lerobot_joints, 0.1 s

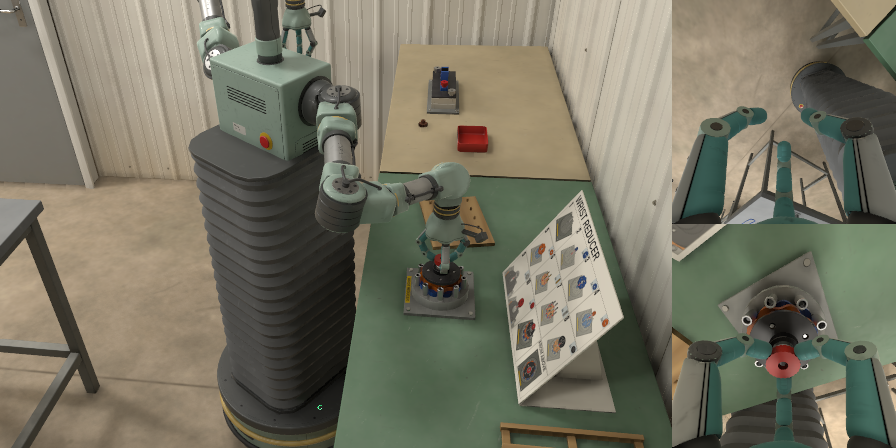R joints 94 142 -105 131 -131 99 -18, 38 -542 960, 0 0 -100, -93 37 0, 30, tips 0 -23 132, 18 11 132, -22 13 132. L joints 140 52 -119 126 -91 102 -45, 354 249 1196, 0 0 -100, 23 -97 0, 45, tips 0 31 147, 27 -15 147, -27 -15 147. Torso joints 440. Base. Camera -998 -1204 1965, 58 57 -59, 68 -73 -4
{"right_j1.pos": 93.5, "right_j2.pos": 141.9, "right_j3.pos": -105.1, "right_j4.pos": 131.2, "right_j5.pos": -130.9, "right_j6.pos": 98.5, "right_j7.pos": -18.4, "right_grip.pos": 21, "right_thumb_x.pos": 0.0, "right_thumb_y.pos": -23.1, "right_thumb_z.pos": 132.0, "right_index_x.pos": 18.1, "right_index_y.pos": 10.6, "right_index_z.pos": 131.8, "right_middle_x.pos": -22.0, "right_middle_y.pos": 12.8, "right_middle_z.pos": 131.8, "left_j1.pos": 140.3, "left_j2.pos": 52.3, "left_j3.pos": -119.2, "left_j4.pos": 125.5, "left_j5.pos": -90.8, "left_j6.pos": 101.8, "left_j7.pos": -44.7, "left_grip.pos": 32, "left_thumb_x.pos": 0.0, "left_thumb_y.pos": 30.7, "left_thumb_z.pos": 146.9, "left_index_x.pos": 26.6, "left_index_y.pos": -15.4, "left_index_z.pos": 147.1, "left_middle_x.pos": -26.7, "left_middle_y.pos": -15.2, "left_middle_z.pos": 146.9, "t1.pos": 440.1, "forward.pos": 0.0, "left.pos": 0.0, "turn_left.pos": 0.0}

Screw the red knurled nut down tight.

{"right_j1.pos": 93.4, "right_j2.pos": 141.8, "right_j3.pos": -105.0, "right_j4.pos": 131.2, "right_j5.pos": -130.8, "right_j6.pos": 98.6, "right_j7.pos": -18.3, "right_grip.pos": 11, "right_thumb_x.pos": 0.0, "right_thumb_y.pos": -18.9, "right_thumb_z.pos": 129.9, "right_index_x.pos": 9.3, "right_index_y.pos": 7.8, "right_index_z.pos": 127.2, "right_middle_x.pos": -16.7, "right_middle_y.pos": 6.4, "right_middle_z.pos": 127.7, "left_j1.pos": 140.3, "left_j2.pos": 52.4, "left_j3.pos": -119.2, "left_j4.pos": 125.5, "left_j5.pos": -90.9, "left_j6.pos": 101.8, "left_j7.pos": -44.8, "left_grip.pos": 32, "left_thumb_x.pos": 0.0, "left_thumb_y.pos": 30.8, "left_thumb_z.pos": 146.9, "left_index_x.pos": 26.7, "left_index_y.pos": -15.6, "left_index_z.pos": 147.1, "left_middle_x.pos": -26.8, "left_middle_y.pos": -14.6, "left_middle_z.pos": 146.8, "t1.pos": 440.1, "forward.pos": 0.0, "left.pos": -0.1, "turn_left.pos": 0.0}
